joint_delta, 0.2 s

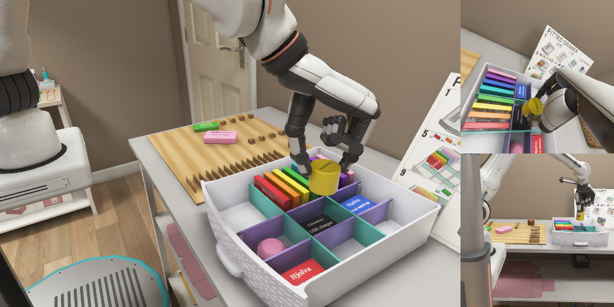R joints 53 30 85 19 41 -61, 550 -519 156, -1 -2 -100, 92 -39 0, 26, tips 21 34 176, 22 100 178, 9 63 90, -15 60 80, -31 60 72. Torso joints 482. Base. Camera 214 -832 406, 40 80 -45, 88 -47 -5

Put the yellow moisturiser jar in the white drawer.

R518558432459474586485t501515497i501487497m500500500r500500500l501499500
